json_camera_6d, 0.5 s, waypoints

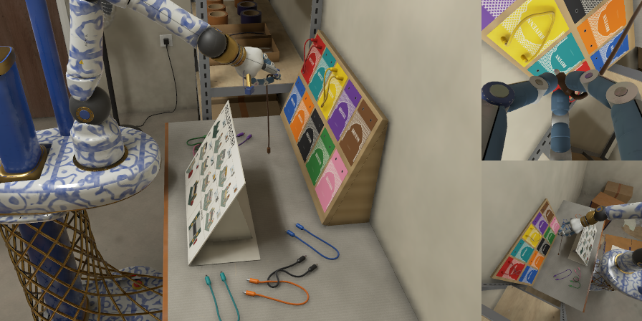R 94 -249 1409, 66 20 72, -68 -24 69, 9, tips 0 -13 147, 12 6 147, -10 4 147. Base. Camera 963, -1 -82 -57
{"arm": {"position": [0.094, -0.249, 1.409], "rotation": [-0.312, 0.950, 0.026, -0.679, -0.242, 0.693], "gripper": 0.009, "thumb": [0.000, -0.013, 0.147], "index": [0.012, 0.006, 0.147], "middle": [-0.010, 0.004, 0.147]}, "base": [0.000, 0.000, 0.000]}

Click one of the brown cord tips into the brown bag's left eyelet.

{"arm": {"position": [0.148, -0.169, 1.290], "rotation": [-0.406, 0.862, 0.303, -0.593, -0.501, 0.631], "gripper": 0.000, "thumb": [0.000, -0.014, 0.146], "index": [0.004, 0.005, 0.144], "middle": [-0.002, 0.003, 0.144]}, "base": [0.000, 0.000, 0.000]}
